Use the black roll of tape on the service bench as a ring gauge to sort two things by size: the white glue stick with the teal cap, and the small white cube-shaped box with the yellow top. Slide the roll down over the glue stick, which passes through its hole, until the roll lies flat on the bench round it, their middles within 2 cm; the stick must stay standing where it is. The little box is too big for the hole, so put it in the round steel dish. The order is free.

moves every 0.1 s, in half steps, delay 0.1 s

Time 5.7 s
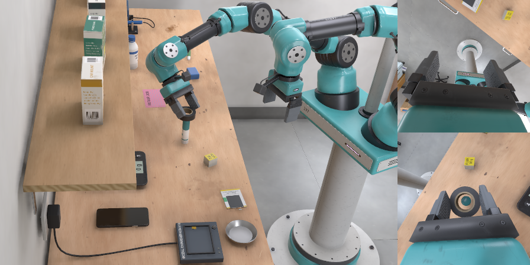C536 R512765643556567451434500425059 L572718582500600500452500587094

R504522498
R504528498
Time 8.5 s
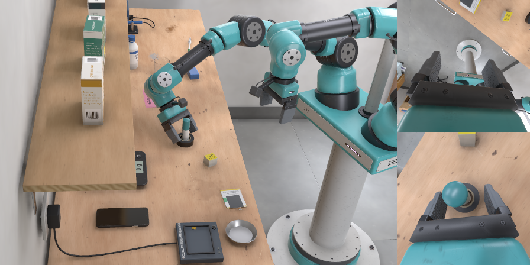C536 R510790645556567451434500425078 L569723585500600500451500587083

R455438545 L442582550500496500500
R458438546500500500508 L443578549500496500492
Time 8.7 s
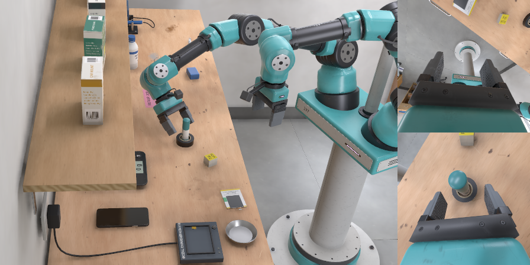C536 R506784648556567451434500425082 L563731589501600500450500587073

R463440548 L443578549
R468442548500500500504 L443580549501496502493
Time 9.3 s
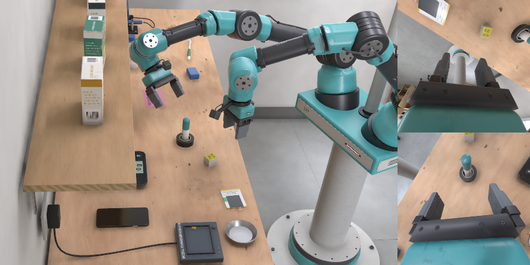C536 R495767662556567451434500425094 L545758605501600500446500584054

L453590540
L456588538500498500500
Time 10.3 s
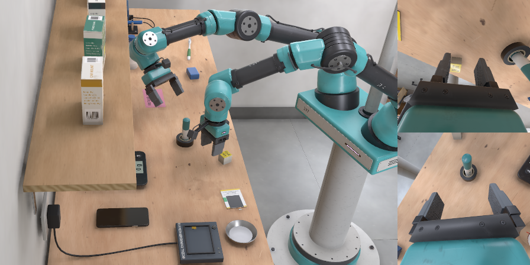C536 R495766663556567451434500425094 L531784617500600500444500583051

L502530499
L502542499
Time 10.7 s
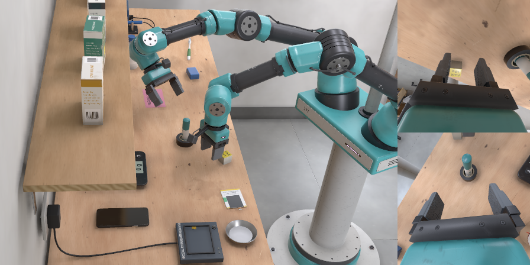C536 R495766663556567451434500425094 L531790617500600500444500583051

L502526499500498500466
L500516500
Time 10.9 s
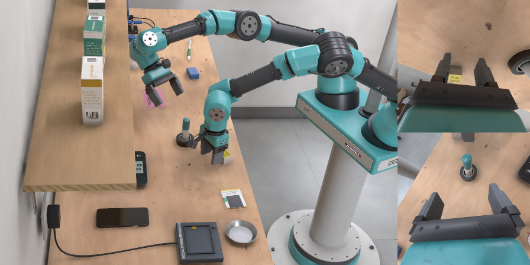C536 R495766663556567451434500425094 L532794617500600500443500582051

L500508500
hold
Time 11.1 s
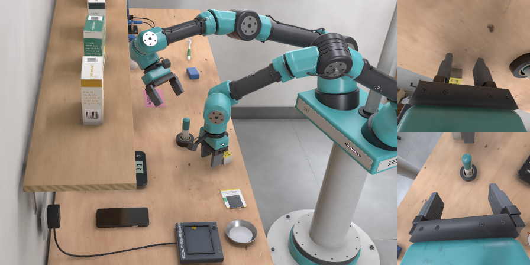C536 R495766663556567451434500425094 L532795617500600500443500582041

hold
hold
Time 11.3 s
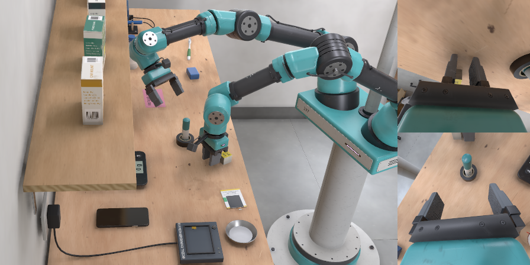C536 R495766663556567451434500425094 L532796617500600500443500582023

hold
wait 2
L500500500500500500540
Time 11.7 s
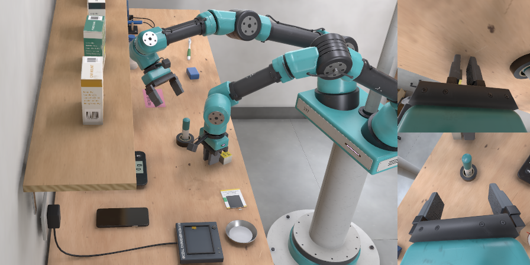C536 R495766663556567451434500425094 L532796617500600500443500582017

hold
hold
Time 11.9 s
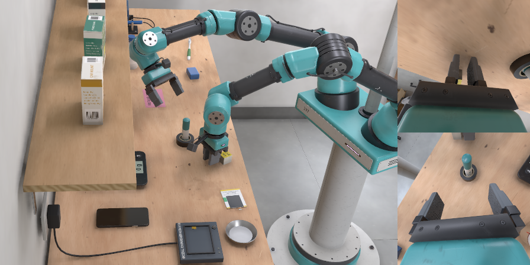C536 R495766663556567451434500425094 L532796617500600500443500582024

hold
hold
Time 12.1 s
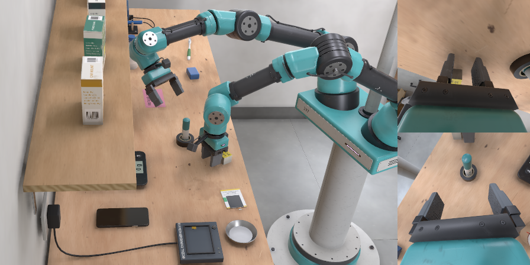C536 R495766663556567451434500425094 L532796617500600500443500582042

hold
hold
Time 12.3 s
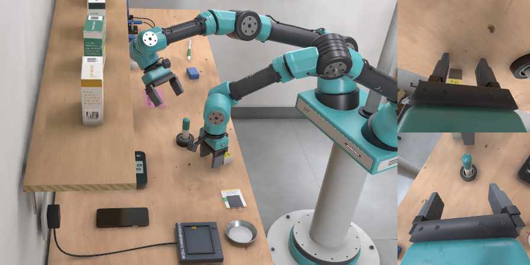C536 R495766663556567451434500425094 L532796617500600500443500582057

hold
L509500500
L522500501500498500500
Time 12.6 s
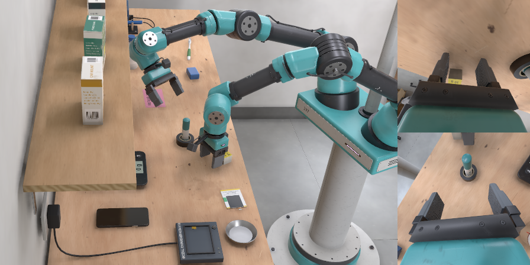C536 R495766663556567451434500425094 L532796617500600500443500582057

L533500504500496500500
L540500514
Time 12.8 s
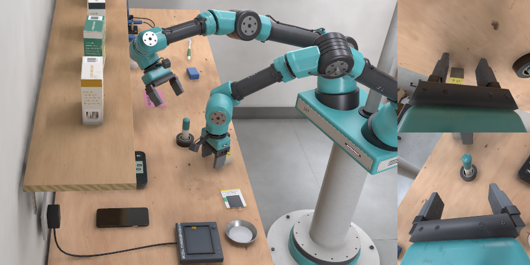C536 R495766663556567451434500425094 L534796617500600500442500582057

L539500521
L534498520
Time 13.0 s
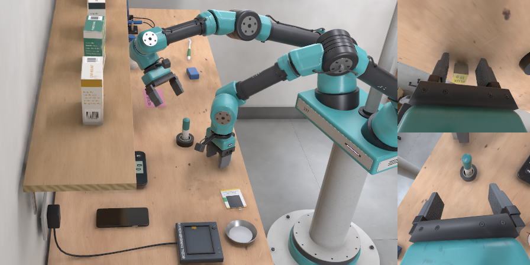C536 R495766663556567451434500425094 L538796618500600500442500581057

L521500512
L509500505
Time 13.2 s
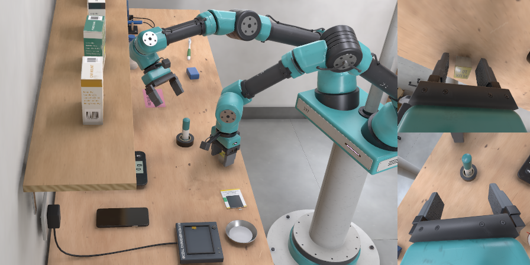C536 R495766663556567451434500425094 L542796621500600500442500581057

hold
hold
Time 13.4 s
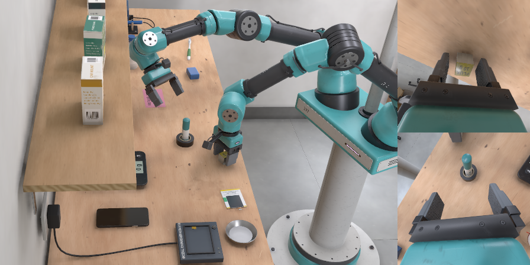C536 R495766663556567451434500425094 L543796621500600500441500581057

L500500500500500500460
hold
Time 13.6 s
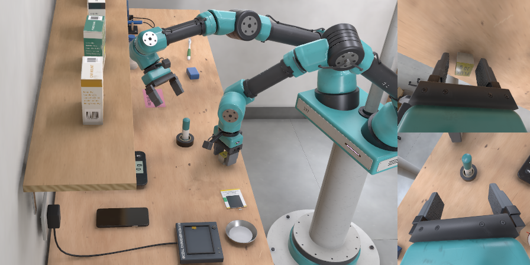C536 R495766663556567451434500425094 L543796621500600500442500581057

hold
hold
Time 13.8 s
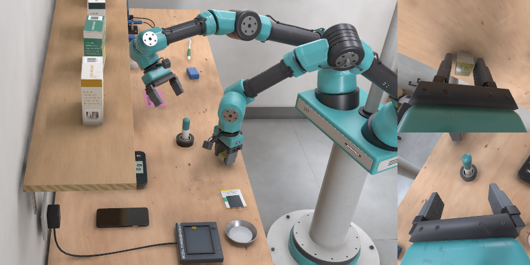C536 R495766663556567451434500425094 L543796621500600500441500581042

hold
hold
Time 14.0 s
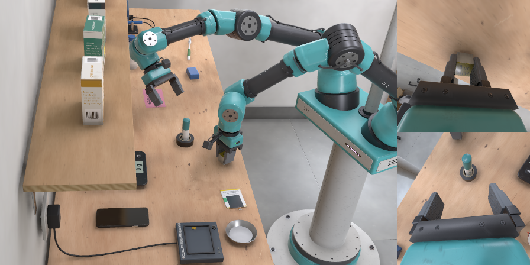C536 R495766663556567451434500425094 L543796621500600500441500581030

hold
hold
L500476491
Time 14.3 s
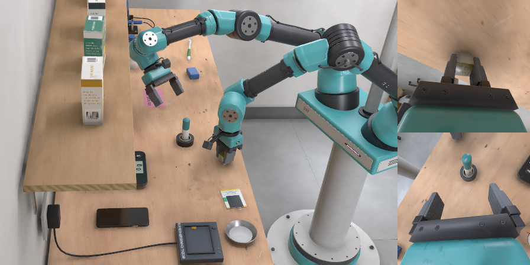C536 R495766663556567451434500425094 L543796621500600500441500581029

L501454478
L505446454
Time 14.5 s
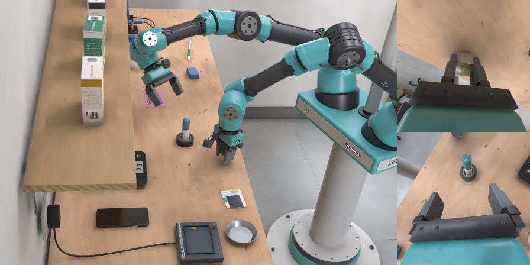C536 R495766663556567451434500425094 L543792620499600500442500581029

L508452428
L510472409
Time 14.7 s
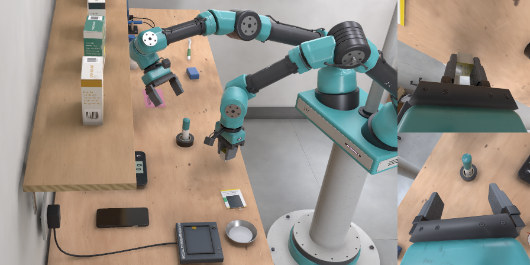C536 R495766663556567451434500425094 L544787614500600500442500581029

L510492400
L510504398
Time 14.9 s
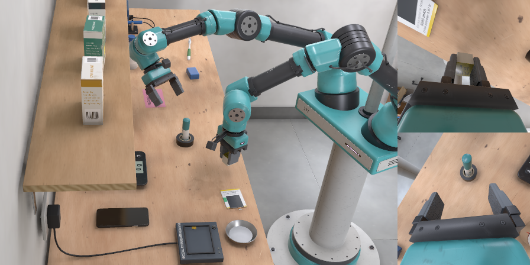C536 R495766663556567451434500425094 L545784603500600500442499581029

L510506398
L511506397
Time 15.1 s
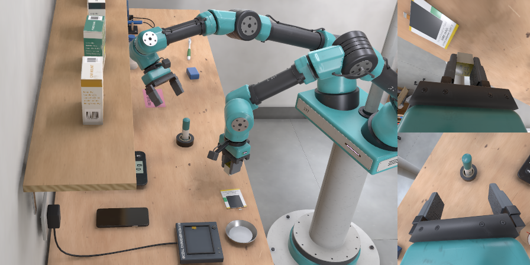C536 R495766663556567451434500425094 L546785592500600501442499581029

L511506397
L511506397
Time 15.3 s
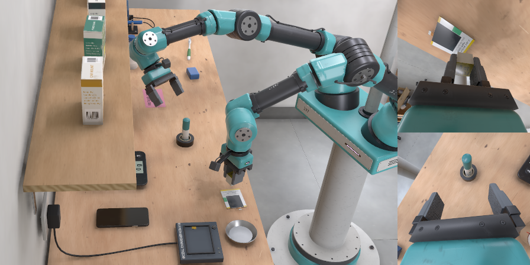C536 R495766663556567451434500425094 L548785580500600500442499581029

L510506400
L510506398
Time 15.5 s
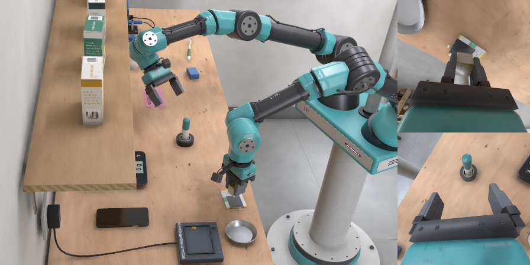C536 R495766663556567451434500425094 L549786569500600501441499581029

L511508397
L511506397
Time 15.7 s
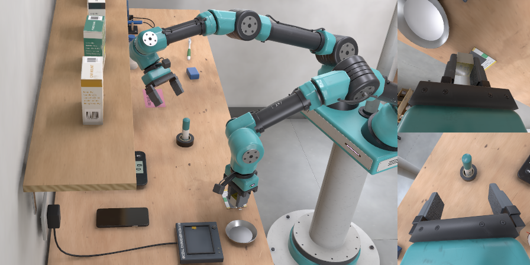C536 R495766663556567451434500425094 L550787558500600501442499581029

L509506403
L506506424
